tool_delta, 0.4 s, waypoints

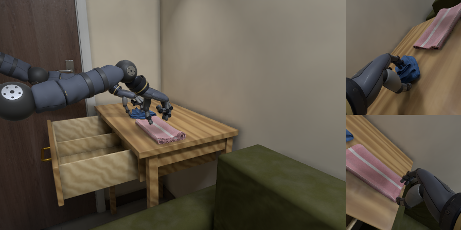R -56 252 821, 9 99 6, 83 -10 55, 46, tips 15 16 124, 24 77 125, 6 78 125, -10 40 66, -21 39 60. L -195 318 1160, 31 95 -3, -95 31 8, 54, tips 15 -13 125, 24 -81 125, 6 -82 125, -10 -40 66, -21 -39 60. Base. Camera 1144, 0 28 96, 100 0 0

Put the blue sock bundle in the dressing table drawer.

R500500501500500500501t500500500i500499499m500500500r500500500l500500500 L499502503500500500487t500493500i500507500m500507500l501500499 B500500500
